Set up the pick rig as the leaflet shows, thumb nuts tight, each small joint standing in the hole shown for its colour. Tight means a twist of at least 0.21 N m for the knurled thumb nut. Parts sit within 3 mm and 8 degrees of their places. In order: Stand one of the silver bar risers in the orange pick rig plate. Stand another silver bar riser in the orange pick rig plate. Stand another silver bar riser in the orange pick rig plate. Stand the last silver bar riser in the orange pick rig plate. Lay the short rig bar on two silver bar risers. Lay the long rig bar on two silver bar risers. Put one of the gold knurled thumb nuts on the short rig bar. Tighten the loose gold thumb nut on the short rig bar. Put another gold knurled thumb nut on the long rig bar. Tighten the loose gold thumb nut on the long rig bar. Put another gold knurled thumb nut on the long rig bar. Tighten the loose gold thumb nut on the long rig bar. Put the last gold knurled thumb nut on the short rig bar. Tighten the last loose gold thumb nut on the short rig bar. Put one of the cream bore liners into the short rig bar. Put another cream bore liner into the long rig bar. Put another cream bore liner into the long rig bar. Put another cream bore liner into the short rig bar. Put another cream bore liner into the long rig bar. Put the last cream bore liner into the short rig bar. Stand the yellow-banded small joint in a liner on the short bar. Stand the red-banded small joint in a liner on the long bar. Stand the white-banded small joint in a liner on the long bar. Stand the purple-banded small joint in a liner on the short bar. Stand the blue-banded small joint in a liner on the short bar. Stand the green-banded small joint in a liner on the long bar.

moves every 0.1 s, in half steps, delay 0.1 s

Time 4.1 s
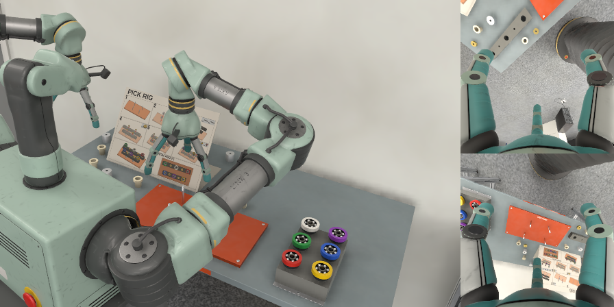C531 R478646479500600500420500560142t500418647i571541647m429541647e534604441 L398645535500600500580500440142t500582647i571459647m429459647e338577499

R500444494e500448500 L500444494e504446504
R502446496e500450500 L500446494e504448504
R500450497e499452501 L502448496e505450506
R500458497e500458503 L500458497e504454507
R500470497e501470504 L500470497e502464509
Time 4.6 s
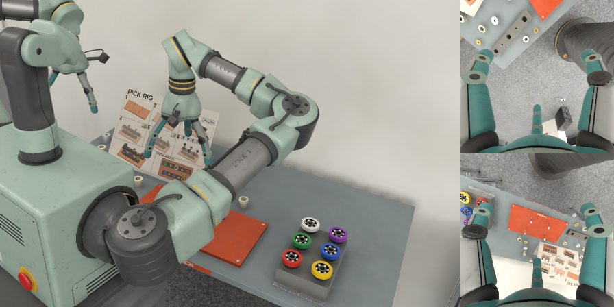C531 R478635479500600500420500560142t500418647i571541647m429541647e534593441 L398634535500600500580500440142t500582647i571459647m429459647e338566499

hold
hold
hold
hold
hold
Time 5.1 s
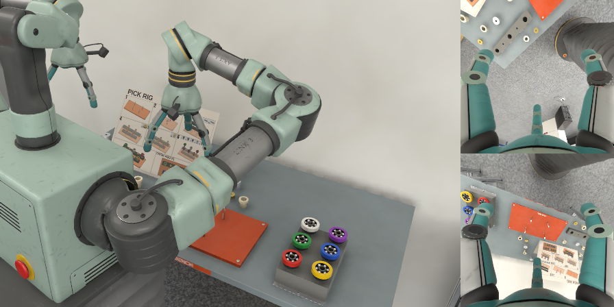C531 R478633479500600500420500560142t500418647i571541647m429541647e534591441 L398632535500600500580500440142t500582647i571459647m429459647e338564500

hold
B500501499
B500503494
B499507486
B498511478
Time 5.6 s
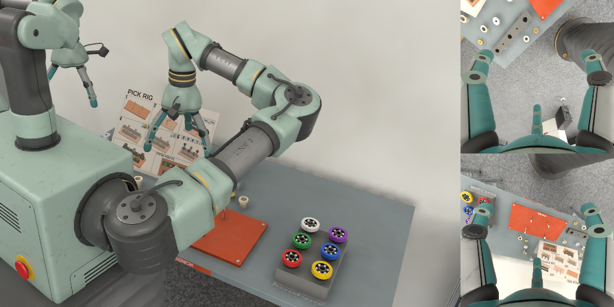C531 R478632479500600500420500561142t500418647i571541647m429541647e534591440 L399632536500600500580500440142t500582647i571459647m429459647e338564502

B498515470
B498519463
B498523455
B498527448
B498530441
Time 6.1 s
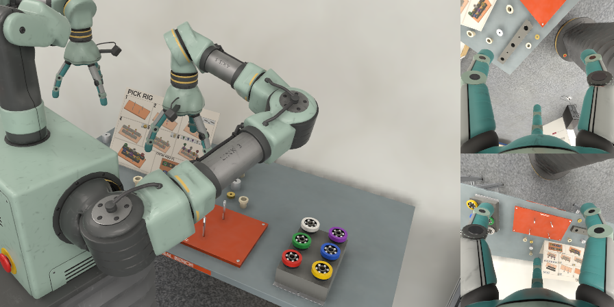C531 R480632477500600500428500570142t500418647i571541647m429541647e530591430 L408632542500600500572500430142t500582647i571459647m429459647e344564518

B497534434
B497536429
B497539424
B498541420
B498543416
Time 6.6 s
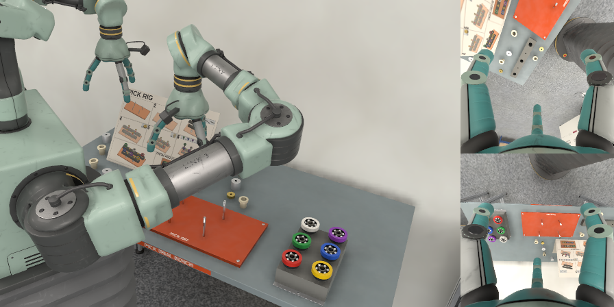C531 R482632471500600500447500585142t500418647i571541647m429541647e519591414 L428632552500600500553500415142t500582647i571459647m429459647e361564544

B498544413
B497546411
B497547409
B497547408
B498547407
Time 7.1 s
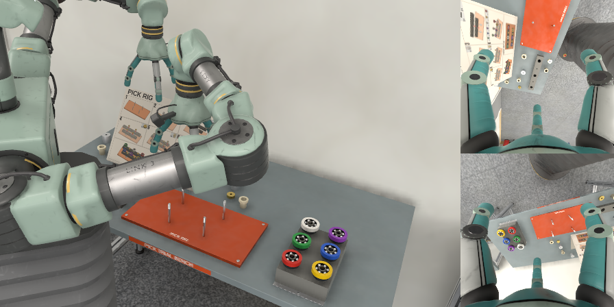C531 R483632465500600500475500597142t500418647i571541647m429541647e501591398 L456632558500600500525500403142t500582647i571459647m429459647e390564571

B498547408
B498546409
B497545412
B497544415
B497542418
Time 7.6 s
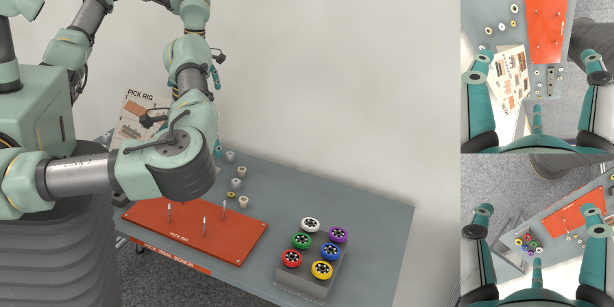C531 R482632457500600500506500600142t500418647i571541647m429541647e478591388 L485632555500600500494500400142t500582647i571459647m429459647e426564587

B498539422
B498537427
B498535432
B497532438
B497528445
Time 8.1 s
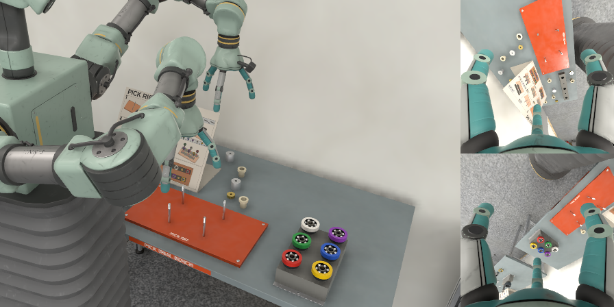C531 R480632452500600500531500595142t500418647i571541647m429541647e459591386 L507632545500600500469500405142t500582647i571459647m429459647e457564591

B498524452
B498521459
B498517466
B498513474
B499509482
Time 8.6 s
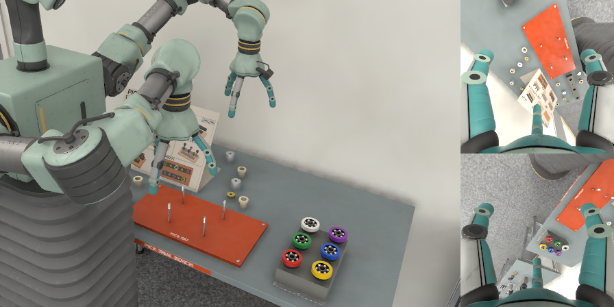C531 R477632449500600500545500589142t500418647i571541647m429541647e448591386 L518632537500600500455500410142t500582647i571459647m429459647e474564590

B500505491
hold
hold
hold
hold
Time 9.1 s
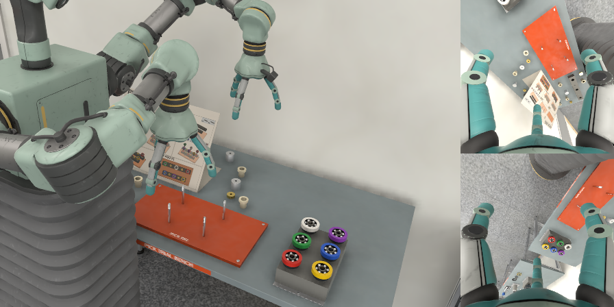C531 R477632448500600500547500588142t500418647i571541647m429541647e447591387 L520632535500600500453500412142t500582647i571459647m429459647e476564590

hold
hold
hold
hold
hold
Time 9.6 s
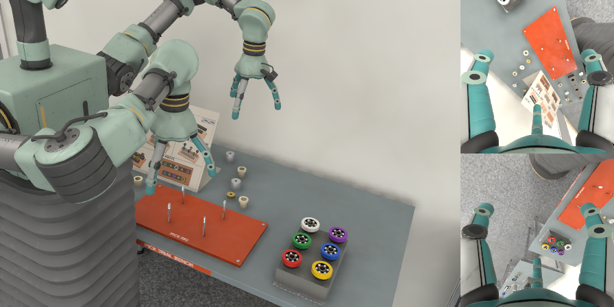C531 R477632448500600500547500588142t500418647i571541647m429541647e448591387 L520632536500600500453500412142t500582647i571459647m429459647e476564590

L495506518t500495500i495503500m505503500
L495514542t500488500i489506500m511506500
L496528576t500488500i490506500m510506500
L498536599t500490500i491505500m509505500
L498544615t500494500i491506500m509506500
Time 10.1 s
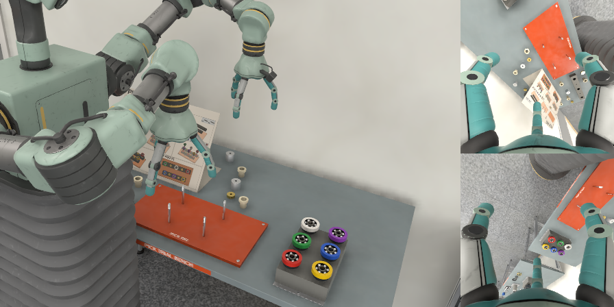C531 R477632448500600500547500588142t500418647i571541647m429541647e448591387 L520635544500600500453500412124t500570647i561465647m439465647e472570598

L500548619t500495500i490506500m510506500
L501550620t500495500i490506500m510505500
L504552621503498500500t500494500i490505500m510505500
L501554620t500493500i490505500m510506500
L497556619t500492500i490506500m510506500
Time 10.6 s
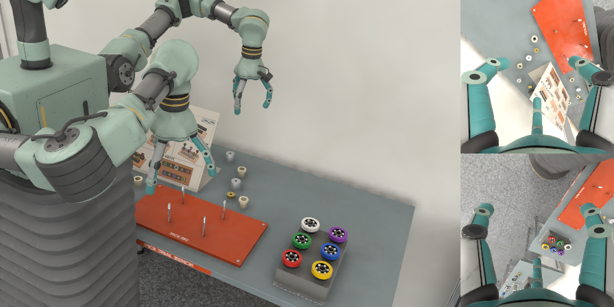C531 R477632448500600500547500588142t500418647i571541647m429541647e447591387 L521646569500600499454499411097t500561647i547473647m453472647e462581610

L488560618501498499500t500491500i490506500m510506500
L484564617501496499500t500491500i490506500m510506500
L479570614501492499500t500491500i489506500m511506500
L480574609503490500500t500491500i494503500m506503500
L481580604503484500500t500488500i495503500m505503500
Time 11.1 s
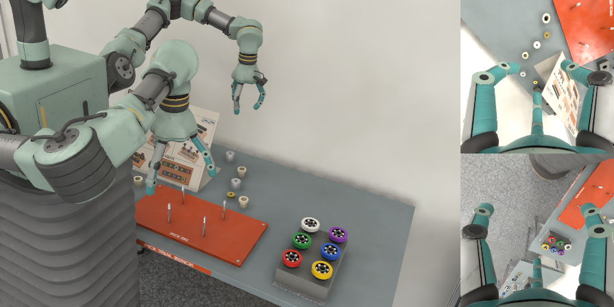C531 R477632448500600500547500588142t500418647i571541647m429541647e447591387 L520659592500600499456499410069t500549647i534480647m466480647e454582614

L482584600503478500500t500488500i497502500m503502500
L483590594500470500500t500498499i497502499m502502499
L483592591500466500500t500493498i488507496m512507496
L486596586501460499500t500496500i499501500m501501500
L487600581501456499500t500493499i494504498m506503498
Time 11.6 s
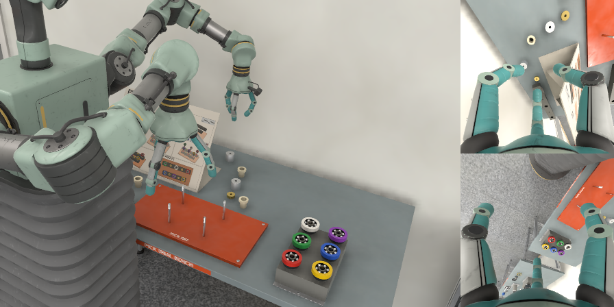C531 R477632448500600500547500588142t500418647i571541647m429541647e447591387 L516681616499600499475499403046t500536646i524486645m475486645e453590617

L492604577501450499500t500487496i488507495m512507495
L492608575501448499500t500499500i504498501m496498501
L492610569501448499500
L493614563501450499500t500506503
L493612552501458499500
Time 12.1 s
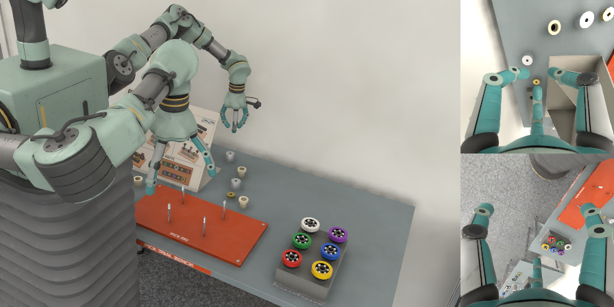C531 R477632448500600500547500588142t500418647i571541647m429541647e447591387 L514702631500600499508499400039t500530645i523487645m477487645e459601617

L495608539503466500500
L495590524503478500500
L497570511
L497540503
hold
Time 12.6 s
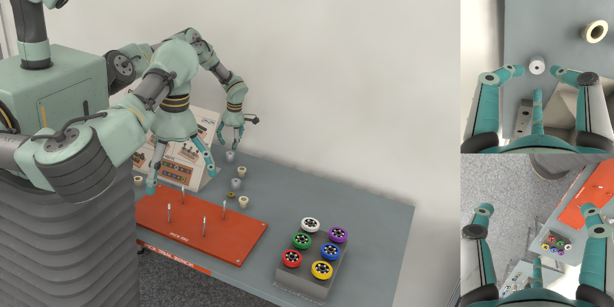C531 R477632448500600500547500588142t500418647i571541647m429541647e447591387 L514725640500600500531500405048t500532647i528484647m472484647e470619612

hold
hold
hold
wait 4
L494494497
L494492497
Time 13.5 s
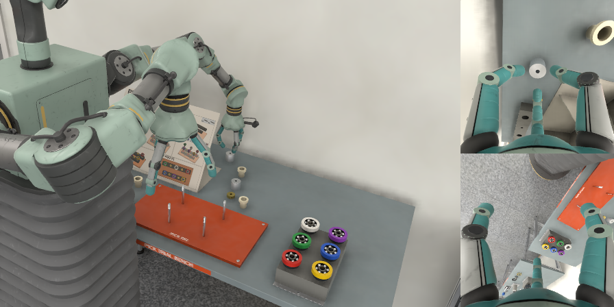C531 R477632448500600500547500588142t500418647i571541647m429541647e447591387 L514727640500600500531500405048t500532647i528484647m472484647e470619612

hold
hold
hold
L496510498
L496524498
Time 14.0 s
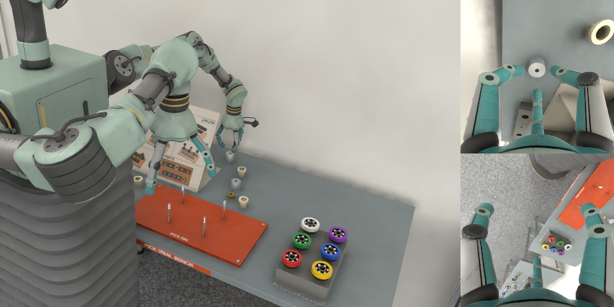C531 R477632448500600500547500588142t500418647i571541647m429541647e447591387 L514726639500600500531500405048t500532647i528484647m472484647e470618613

L493540498
L496542498t500495500i496502500m504502500
L496538498t500488500i490506500m510506500
L497530500t500488500i490506500m510506500
L496518498t500498499i497501499m503501499
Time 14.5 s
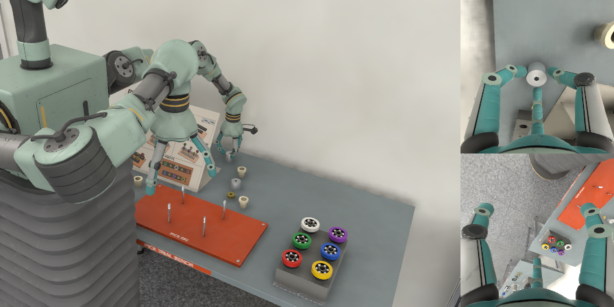C531 R477632448500600500547500588142t500418647i571541647m429541647e447591387 L514735639500600500531500405032t500523647i522488647m478488647e473626610

Lt500496498i494503497m506503497
L496500498t500492496i490505495m509505495
Lt500492497
Lm508504497
L497492500
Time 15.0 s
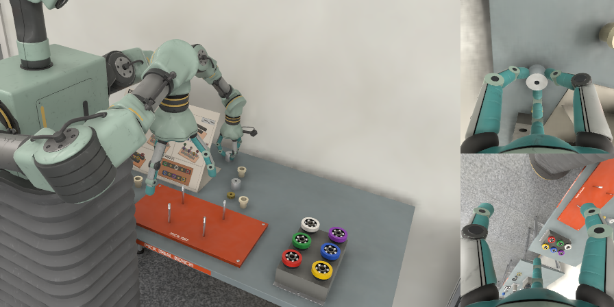C531 R477632448500600500547500588142t500418647i571541647m429541647e447591387 L513737639500600500531500405030t500522646i521488646m480489645e473627609

L499474499
L499450493m509504497
L506428468
L513418437i490506496m510505496
L522424402t500493497i489507495
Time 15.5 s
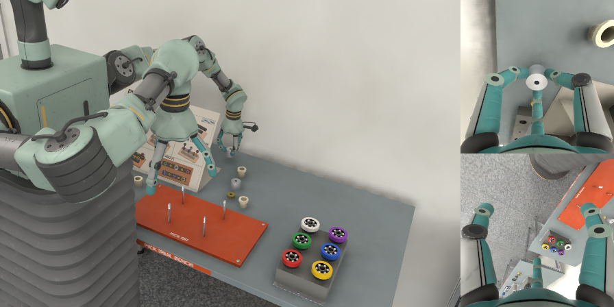C531 R477632448500600500547500588142t500418647i571541647m429541647e447591387 L515727635500600500531500405030t500522646i521488646m480489646e469618613

L524432384t500491497i488508495m512506495
L524444371
L519450369
L507454367t500491496i487507494
L494456368e497496503
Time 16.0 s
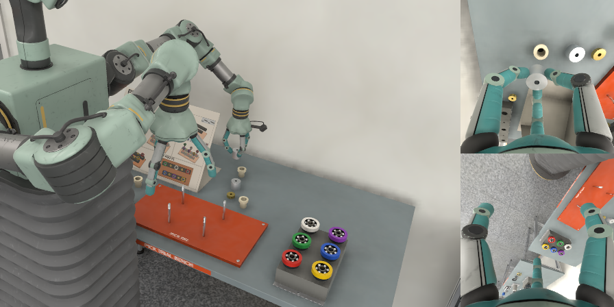C531 R477632448500600500547500588142t500418647i571541647m429541647e447591387 L520715609500600500531500405030t500522646i521489646m480489646e466610615

L483456367e497502503
L477454367
L473452368
L473450368499502501500
L473450368
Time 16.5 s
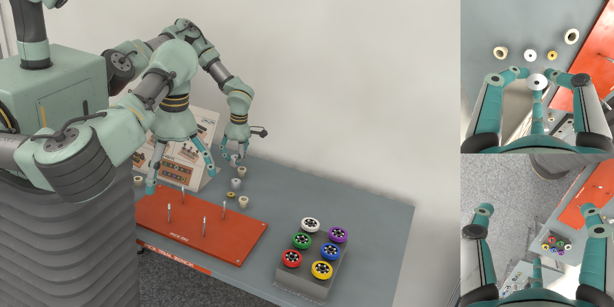C531 R477632448500600500547500588142t500418647i571541647m429541647e447591387 L516706580500600500531500405030t500522646i521488646m480489646e466610615

L475448368
L474450370
L477454370
L477470373
L478492380
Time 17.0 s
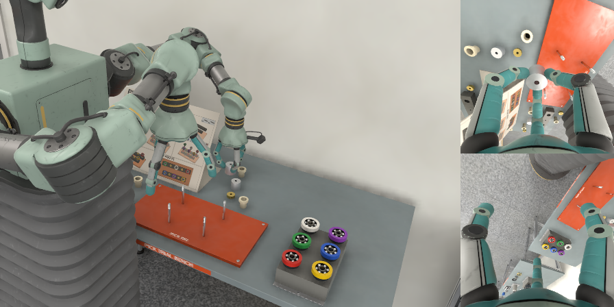C531 R477632448500600500547500588142t500418647i571541647m429541647e447591387 L512697555500600500531500405030t500522646i521488646m480489646e472615611

L482518411
L489534446
L493530477
L493516493499500499500
L494502500
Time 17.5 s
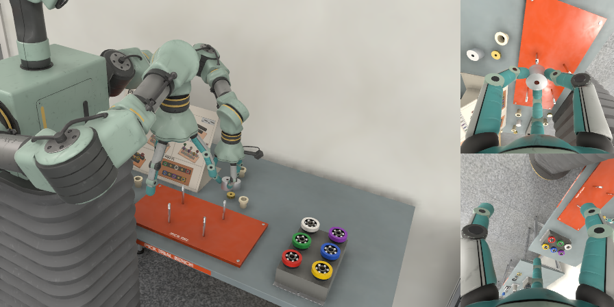C531 R477632448500600500547500588142t500418647i571541647m429541647e448591387 L509702540500600500531500405030t500522646i521488646m480489646e483625603

hold
hold
hold
hold
hold
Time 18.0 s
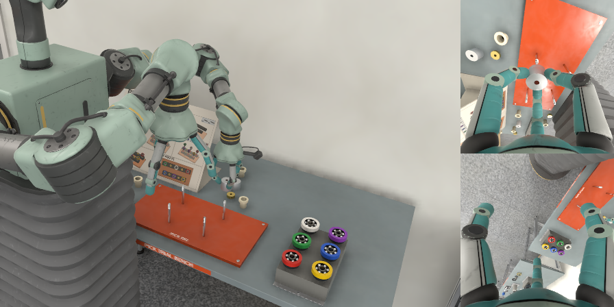C531 R477632448500600500547500588142t500418647i571541647m429541647e447591387 L509702540500600500530500405030t500522646i521488646m480489646e482625603

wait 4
L497496500
hold
hold
L496512501
L494528500
L493544501
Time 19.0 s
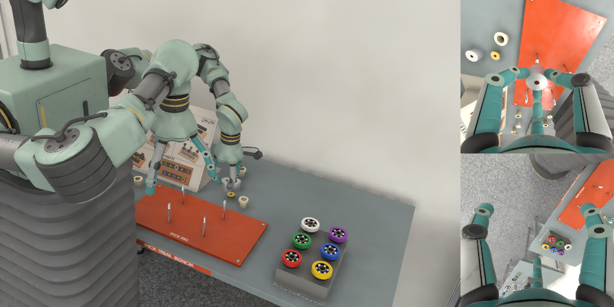C531 R477632448500600500547500588142t500418647i571541647m429541647e447591387 L509703540500600499530499405030t500522646i521488646m480489646e482625603

L494548500
L496544501
L496536498
L497526500
L497520500
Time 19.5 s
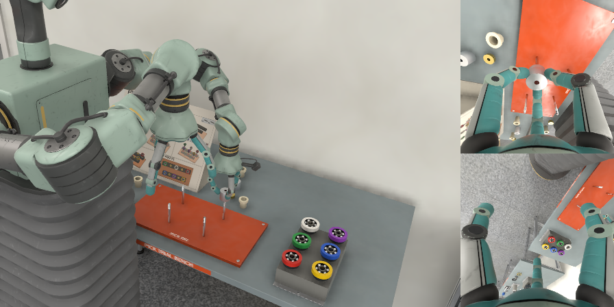C531 R477632448500600500547500588142t500418647i571541647m429541647e447591387 L508713540500600499531500405030t500522646i521488646m480489646e483629602

L497516500t500492497i487509494m512506495
L497514500
L497508500
hold
hold
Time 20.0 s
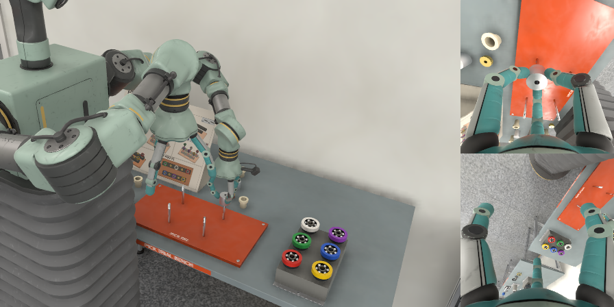C531 R477632448500600500547500588142t500418647i571541647m429541647e447591387 L508716540500600500530500405030t500522646i521489646m480489646e483631601

hold
L496516498
L496538498
L496562498
L497570500
L497566500
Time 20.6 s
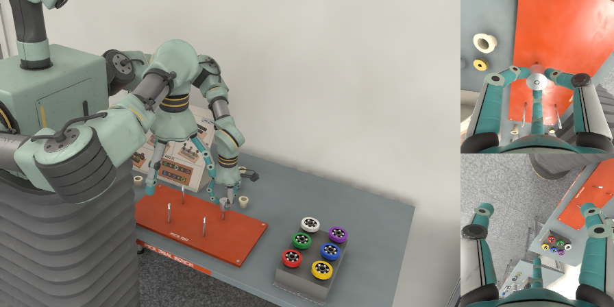C531 R477632448500600500547500588142t500418647i571541647m429541647e447591387 L508726540500600500530500405030t500522646i521489646m480489646e484636599

L497554500
L497532500
L497518500t500493497i490505495m509504496
Lt500498499i496502499m503501499
L499502499t500501500i501500500m499500500e507500493
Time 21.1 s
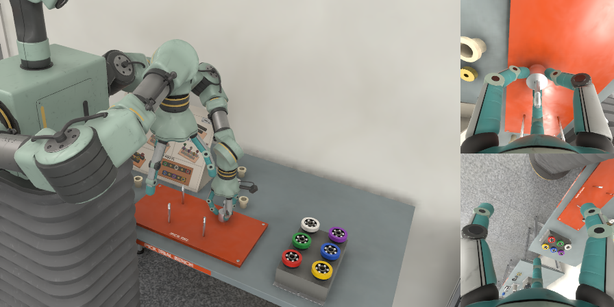C531 R477632448500600500547500588142t500418647i571541647m429541647e447591387 L508734540500600500530500405030t500523646i521489646m480489646e484640597

Lt500502500i502499500m498499500
L497496500t500503500i503499500m497498500
L497476500t500504500i503498500m497498500
L500452503i503498500m497498500
L516428523500504500500t500506500i504497500m496497500
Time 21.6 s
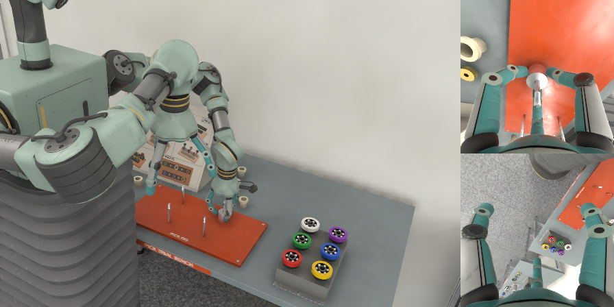C531 R477632448500600500547500588142t500418647i571541647m429541647e447591387 L509731540500600499530499405039t500527646i525487646m476487646e485638598

L529420552500514500500m496498500
L538426587500534500500i502498500
L537442609500554500500
L530460626500570500500
L523472633500576500500
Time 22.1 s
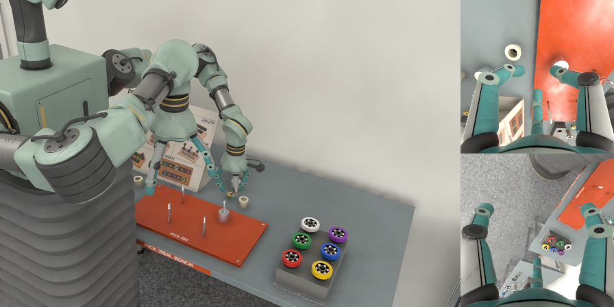C531 R477632448500600500547500588142t500418647i571541647m429541647e447591387 L516717558500600499504499400047t500532646i528484646m472485646e478624607

L516484637500570500500t500501500m500499500
L512494635501558499500
L508516625501538499500
L506538608501522499500
L504554570500510500500
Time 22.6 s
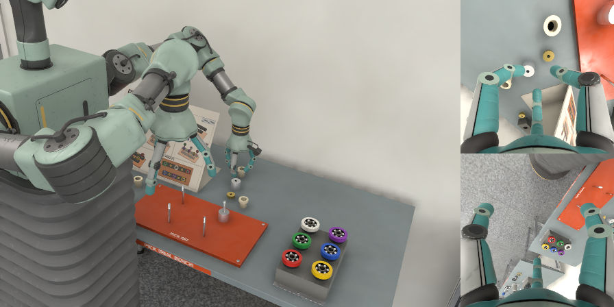C531 R477632448500600500547500588142t500418647i571541647m429541647e447591387 L519719586500600500465500406048t500533646i528484646m472484646e470615612

L501556534
L498538507500502500500
L496518498
hold
hold
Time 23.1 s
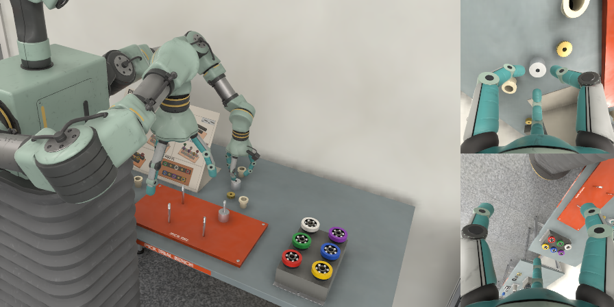C531 R477632448500600500547500588142t500418647i571541647m429541647e447591387 L519727591500600499464499407048t500533646i528484646m472484646e472618611

hold
hold
hold
L497510500
L497524500
L497540500
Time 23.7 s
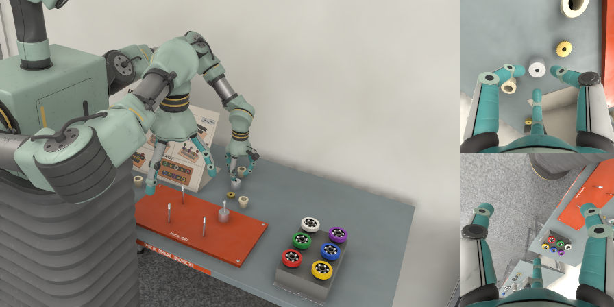C531 R477632448500600500547500588142t500418647i571541647m429541647e447591387 L519727591500600500464499407048t500533646i528484646m472484646e473620611

L497542500501500499500t500497500i497501500m502502500
L497540500t500489500i490505500m509506500
L497530500
L497518500t500490500i491505500m509505500
Lt500499499i497502499m503501499
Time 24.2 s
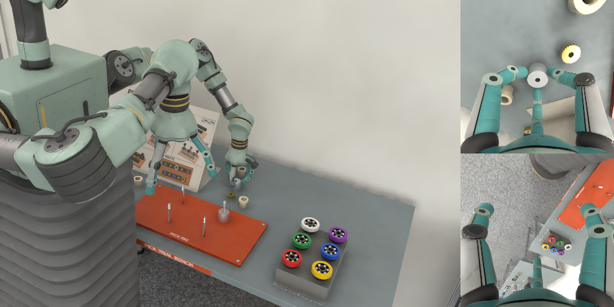C531 R477632448500600500547500588142t500418647i571541647m429541647e447591387 L519736591500600500464500407032t500524647i521488647m479488646e475625609

Lt500496497i493504496m507504496
Lt500492495i488507493m512507493
Lm512506494
L499492499t500492497
L497474497i489505495
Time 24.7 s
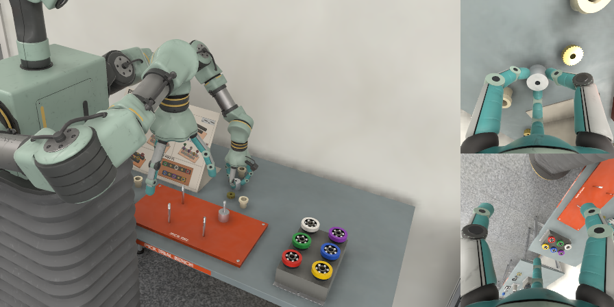C531 R477632448500600500547500588142t500418647i571541647m429541647e447591387 L519737591500600500464500407030t500523645i520489645m480489645e475625608

L499454493500502500500
L499440466500516500500
L501438432500530500500
L502444398500544500500
L502448383500552500500
